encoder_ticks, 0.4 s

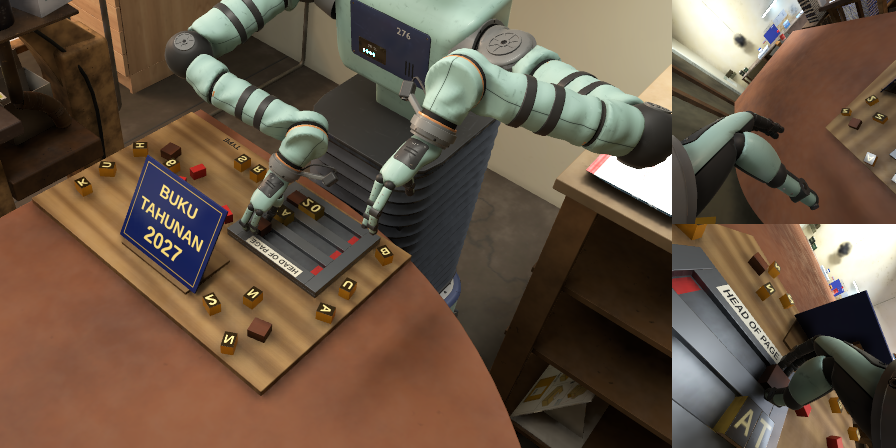R joints 78 29 -84 112 76 -124 142, 439 -22 787, -2 -18 -98, 100 -3 -1, 26, tips 13 19 105, 18 58 105, 4 59 105. L joints 81 92 -45 123 110 -96 85, 485 279 1070, 0 0 -100, -100 0 0, 81, tips 13 10 103, 18 -89 104, 3 -90 105. Torso joints 193. Base. Camera 1137 648 1771, -58 -41 -71, -64 76 9
2939,2373,1092,3322,2916,641,3659,26,13,19,105,18,58,105,4,59,105,2973,3089,1535,3452,3296,961,3010,81,13,10,103,18,-89,104,3,-90,105,193,0,0,2048

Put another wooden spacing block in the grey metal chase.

2941,2375,1094,3326,2922,639,3660,33,13,15,105,18,63,105,4,63,105,2974,3089,1535,3451,3296,960,3010,81,13,10,103,18,-89,104,3,-90,105,193,0,0,2048
